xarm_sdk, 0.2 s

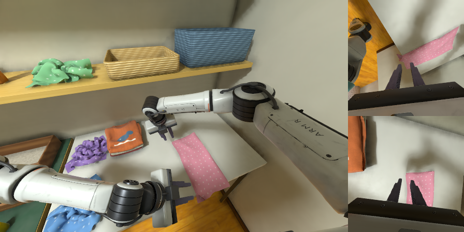R 558 -73 890, 21 -24 -95, 3 -97 25, 30. L 288 -99 888, 16 -64 -75, 97 -5 25, 30. Base. Head -12 40. Camera 153 -18 1378, 75 -16 -64, -21 -98 0
right.set_servo_cartesian([557.7, -72.9, 889.9, 165.2, -11.4, 4.8])
right.set_gripper_position(199)
left.set_servo_cartesian([288.0, -99.4, 887.8, 161.8, 37.8, 75.7])
left.set_gripper_position(197)
base.move(0.0, 0.0, 0.0)
head.move(-11.9, 40.1)

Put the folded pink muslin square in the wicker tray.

right.set_servo_cartesian([556.7, -83.9, 891.9, 166.3, -11.2, 0.6])
left.set_servo_cartesian([294.5, -97.9, 891.0, 168.8, 38.5, 86.6])
base.move(0.1, 0.0, 0.0)
